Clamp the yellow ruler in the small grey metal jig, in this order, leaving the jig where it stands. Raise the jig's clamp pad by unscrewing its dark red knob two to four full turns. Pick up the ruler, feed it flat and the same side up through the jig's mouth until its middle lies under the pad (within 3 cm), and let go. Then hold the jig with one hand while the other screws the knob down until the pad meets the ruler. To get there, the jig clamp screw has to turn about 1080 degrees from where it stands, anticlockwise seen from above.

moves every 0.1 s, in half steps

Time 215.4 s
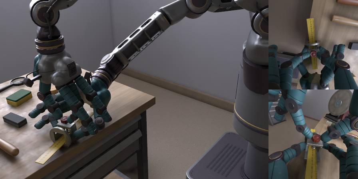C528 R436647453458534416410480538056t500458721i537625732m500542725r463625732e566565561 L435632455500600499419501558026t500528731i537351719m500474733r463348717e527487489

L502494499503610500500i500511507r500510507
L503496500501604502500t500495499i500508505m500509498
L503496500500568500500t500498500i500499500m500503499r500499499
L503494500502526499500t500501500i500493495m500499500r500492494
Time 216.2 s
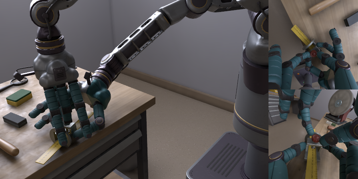C528 R436647453458534416409480538056t500458721i537625732m500542726r463625732e566565561 L435632455500600500457500590029t500530731i537356723m500473734r463348717e528486483

L501496502500392500500i500495496
L501496502498388501500
L503496500498390501500i500494495m500500499
L504496502498390501500i500495496
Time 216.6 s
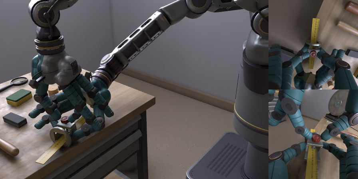C528 R436647453458534416409480538056t500458721i537625732m500542726r463625732e566565561 L435632455500600501405500531029t500530731i537356723m500473734r463348717e526488490

L502496503497408500500t500498501i500479483m500498501r500488490
L501496502497450500500t500499500i500481484m500503500r500490492e486518515
L502496499497486500500t500496499i500488490m500508498r500500499
Lt500494498i500502501m500513496r500510508
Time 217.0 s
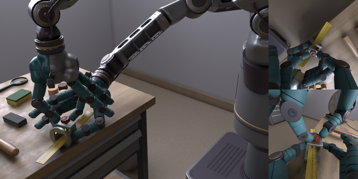C528 R436647453458534416409480538056t500458721i537625732m500542726r463625732e566565561 L435632455500600500401500487027t500529731i537346716m500473734r463343712e525489494

L503496500500522500500t500494498i500507505r500510508
L503496500500562500500t500493498i500506504m500512497r500510507
L502496499500596500500i500502502r500511507
L502496499501610502500i500499499r500511507
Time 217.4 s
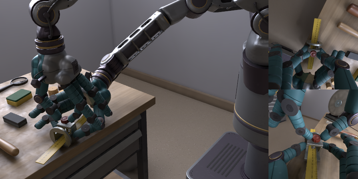C528 R436647453458534416409480538056t500458721i537625732m500542726r463625732e566565561 L435632455500600499407501536025t500528731i537358725m500474734r463356722e526488491

L502496499503612500500i500498498r500511507
L503496500502610499500r500511506
L503496500500608500500t500494498i500505503m500510497r500509505
L503496500501576502500t500497499i500502501m500504499r500501500
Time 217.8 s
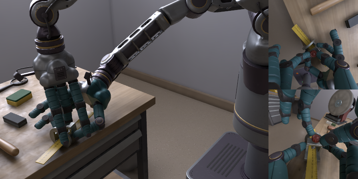C528 R436647453458534416409480538056t500458721i537625732m500542726r463625732e566565561 L435632455500600499454501589025t500528731i537358724m500475734r463367728e528487484

L504496499503534500500t500500499i500499500m500499500r500493496
Lt500501500
L504496499500494500500t500501500m500498500
L504496499500464500500t500501500
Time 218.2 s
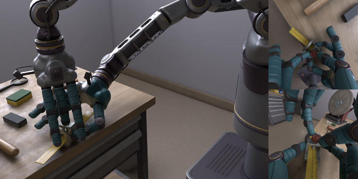C528 R436647453458534416409480538056t500458721i537625732m500542726r463625732e566565561 L435632455500600500466500594029t500530731i537357724m500473734r463361725e529487482

L503496500500422500500
L501496502500394500500
L501496502498388501500
L503496500498390501500
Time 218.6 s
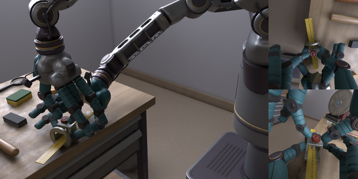C528 R436647453458534416409480538056t500458721i537625732m500542726r463625732e566565561 L435632455500600500410500544030t500531731i537357724m500472734r463361724e527488488

L503496500498392501500e484516532
L503496500498402501500t500498501i500479483m500502501r500475482
L503496500497440500500t500499500m500503499r500476483
L501496502497480500500t500496499i500487489m500508498r500488492
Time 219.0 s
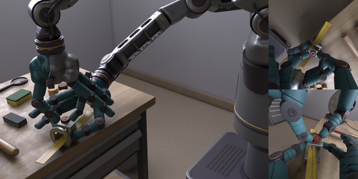C528 R436647453458534416409480538056t500458721i537625732m500542726r463625732e566565561 L435632455500600500401500487029t500530732i537340710m500473735r463339710e525489494

L501496502t500493497i500506504m500513495r500509507
L503496500498514501500i500510508r500510508
L503496500500554500500t500493498i500510508m500513496r500510508
L502496499500592500500i500510507r500511507
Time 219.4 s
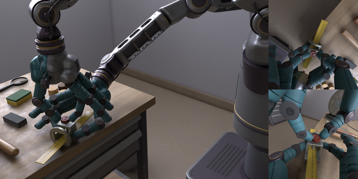C528 R436647453458534416409480538056t500458721i537625732m500542726r463625732e566565561 L435632455500600499400500503026t500528731i537348717m500474734r463349718e526489493

L502496499500610500500i500511507r500511507
L503496500501610502500i500511507
L503496500503610500500i500511506r500509505
L504496499502610499500i500511506r500510505
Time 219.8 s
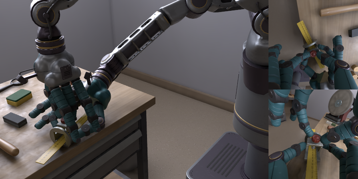C528 R436647453458534416409480538056t500458721i537625732m500542726r463625732e566565561 L435632455500600499434500575025t500528731i537362725m500474734r463361725e528487486

L503496500502584499500t500497499i500502501m500506498r500503502
L504496499502542499500t500499500i500493496m500499500r500494497
Lt500501500
L504496499t500501500m500498500
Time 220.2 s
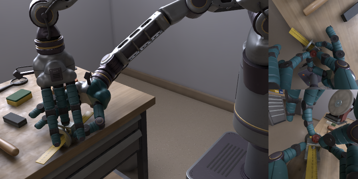C528 R436647453458534416409480538056t500458721i537625732m500542726r463625732e566565561 L435632455500600500469500595028t500529731i537360724m500473734r463360725e528487482

L504496499500470500500t500501500i500498499
L503496500500428500500
L501496502500398503500
L501496502498390501500t500500499e484514529
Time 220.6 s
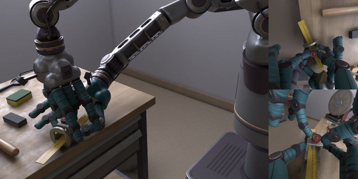C528 R436647453458534416409480538056t500458721i537625732m500542726r463625732e566565561 L435632455500600500424500565030t500530731i537358723m500472734r463359725e527487486

L503496500498390501500
L502496499498390501500
L503496500498396501500i500499499m500499500r500498499
L501496502498434501500i500496498r500496497
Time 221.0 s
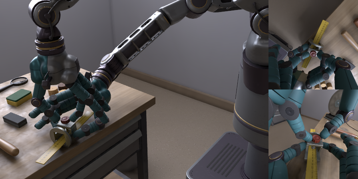C528 R436647453458534416409480538056t500458721i537625732m500542726r463625732e566565561 L435632455500600501400500500030t500530731i537358723m500472734r463359724e526489493

L501496502497476500500
hold
Lt500500501
L503494500500502500500t500501501i500482485m500502500r500480484
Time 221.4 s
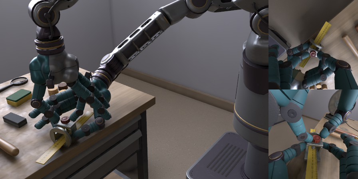C528 R436647453458534416409480538056t500458721i537625732m500542726r463625732e566565561 L435632455500600500401500489031t500530731i537354721m500471734r463355721e525489494

Lt500502501i500482486m500501500r500480485
L504496502t500498500i500489491m500506499r500488491
L502496503t500495499i500507506m500510497r500507506
L501496502500506500500t500493498i500510508m500513496r500512510
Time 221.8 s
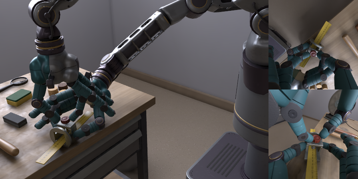C528 R436647453458534416409480538056t500458721i537625732m500542726r463625732e566565561 L435632455500600500401500489027t500529731i537343713m500474734r463346716e525489494

L501496502500542500500i500510508r500510508
L503496500501584502500t500493498i500510507m500513496r500506504
L502494499501608502500i500511507r500505503
L502494499501610502500i500511507r500504502
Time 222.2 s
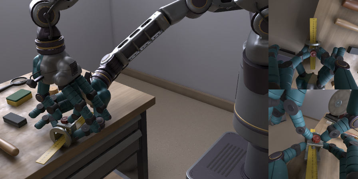C528 R436647453458534416409480537056t500458721i537625732m500542726r463625732e566565561 L435632455500600500408500539025t500528731i537354721m500474734r463355722e526488490

L502496499500610500500i500511507r500507504
L503496500502608499500i500511506r500509505
L503496500502592499500t500496499i500504502m500508498r500504503
L503496500503552500500t500499500i500495497m500501500r500496498
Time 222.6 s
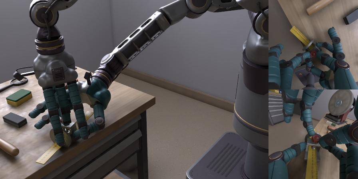C528 R436647453458534416409480538056t500458721i537625732m500542726r463625732e566565561 L435632455500600499467501594026t500528731i537366728m500474734r463362726e528487483

Lt500501500i500492495m500499500r500494496
Lt500501500m500498500
L502496499500478500500t500502500
L502496499500438500500
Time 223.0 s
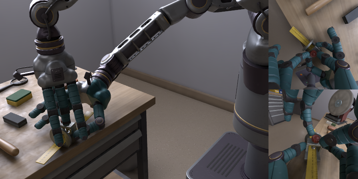C528 R436647453458534416409480537056t500458721i537625732m500542726r463625732e566565561 L435632455500600500459500591030t500530731i537359723m500472735r463357723e528487483

L503496500500404500500
L504496502498390501500e484512529
L503496500498388501500i500498499m500499500r500498499
L502494499498390501500
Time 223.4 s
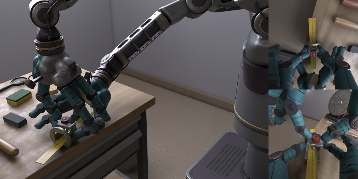C528 R436647453458534416409480537056t500458721i537625732m500542726r463625732e566565561 L435632455500600501405500533031t500531731i537358723m500472735r463356722e526488488

L501496502498394501500i500481486m500501500r500485489
L502496503497424500500i500479485m500502499r500481485
L503496500497466500500t500497499i500487490m500507498r500488490
Lt500494498i500506505m500511496r500505503
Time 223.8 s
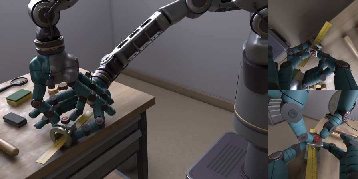C528 R436647453458534416409480537056t500458721i537625732m500542726r463625732e566565561 L435632455500600500401500487029t500530731i537340710m500473734r463340710e525489494

L503496500498506501500t500492498m500513496r500510508
L503496500500536500500i500510508r500510508
L503496500500578500500i500510507m500512496r500511507
L502496499500606500500i500511507m500512496r500511507
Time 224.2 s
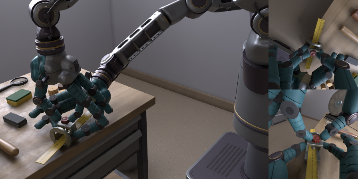C528 R436647453458534416409480538056t500458721i537625732m500542726r463625732e566565561 L435632455500600499403501524026t500528731i537353720m500474734r463355721e526488492

L502496499501612502500i500511507r500511507
L502496499503610500500i500511506r500511506
L503496500502610499500t500494498i500511506r500511506
L503496500500598500500t500496499i500506503m500509498r500506503
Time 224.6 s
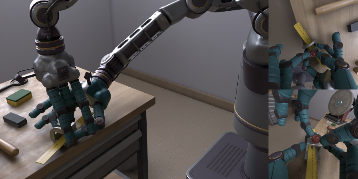C528 R436647453458534416409480538056t500458721i537625732m500542726r463625732e566565561 L435632455500600499452501588025t500528731i537367728m500474734r463368728e527487485

L503496500501560502500t500499500i500497498m500502500r500497498
L502496499503520500500t500501500i500492496m500499500r500492496
Lt500501500m500498500
L503496500500484500500
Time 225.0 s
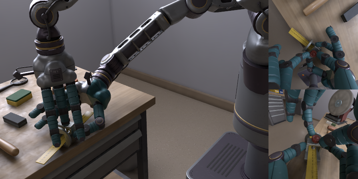C528 R436647453458534416409480538056t500458721i537625732m500542726r463625732e566565561 L435632455500600500469500595028t500529731i537360725m500472734r463361725e528487482

L504496499500446500500
L504496502500410500500
L503496500500392500500t500500499
L503496500498388501500e484516532
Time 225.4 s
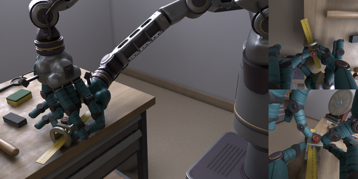C528 R436647453458534416409480537056t500458721i537625732m500542726r463625732e566565561 L435632455500600501417500555030t500529731i537359724m500472734r463360724e527488487

L502496499498390501500
L503496500498392501500
L501496502497416500500t500503501i500476482r500476482
L501496502497458500500t500500501i500479484m500505499r500478484
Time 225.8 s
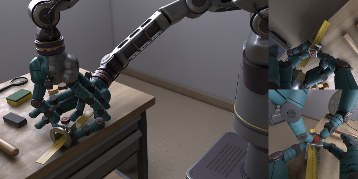C528 R436647453458534416409480537056t500458721i537625732m500542726r463625732e566565561 L435632455500600501401500488031t500530731i537347716m500471734r463348716e525489494

L503496500t500497500i500492494m500510497r500491494
Lt500493498i500510507m500513496r500510507
L503496500498528501500i500510508m500512496r500510508
L500496500500570500500t500494498i500510507m500512496r500510507
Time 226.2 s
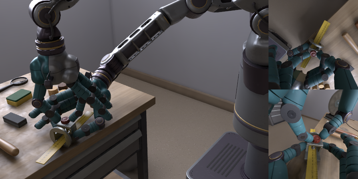C528 R436647453458534416409480537056t500458721i537625732m500542726r463625732e566565561 L435633455500600500400500501026t500528731i537350718m500474734r463351718e525489494

L502494499500602500500i500511507m500512496r500511507
L502494499501612502500i500511507r500511507
L502494499501612502500i500511506r500511506
L503496500502610499500i500511506r500511506
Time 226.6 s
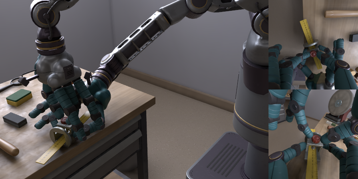C528 R436647453458534416409480538056t500458721i537625732m500542726r463625732e566565561 L435633455500600499432501574025t500528731i537364726m500475734r463364726e527487487

L503496500502604499500t500495499m500510497r500508504
L503496500503568500500t500498500i500499500m500504499r500499500
L503494500501526502500t500501500i500493496m500499500r500493496
Lm500498500
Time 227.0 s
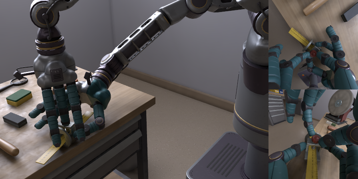C528 R436647453458534416409480538056t500458721i537625732m500542726r463625732e566565561 L435632455500600500469500595027t500529731i537365727m500474734r463365727e528487482

L503496500500492500500
L502496499500456500500t500501500
L502496499500414500500e483514518
L503496500500392500500
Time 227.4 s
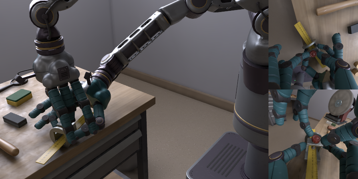C528 R436647453458534416409480537056t500458721i537625732m500542726r463625732e566565561 L435632455500600500433500574030t500530731i537361725m500472734r463361725e527487484

L504496499500388500500t500499500
L504496502498390501500
L501496502498392501500
L501496502498408501500t500502501i500475482m500499501r500474482
